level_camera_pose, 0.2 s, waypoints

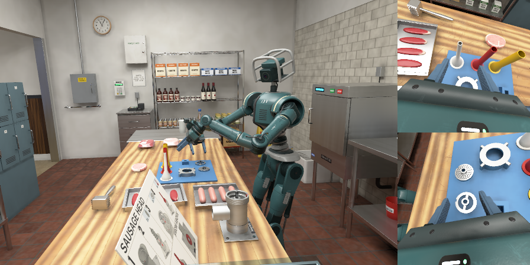R -12 479 1648, 21 71 -68, -96 0 -29, 69. L -117 383 1419, -74 67 -4, -5 1 100, 68. Base. Camera 567, -1 21 98, 100 3 0
R497620662521571432404500471069 L471596605426567496495501600068 B500500500

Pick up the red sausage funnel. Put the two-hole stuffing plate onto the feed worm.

L466601615425566503505501600068
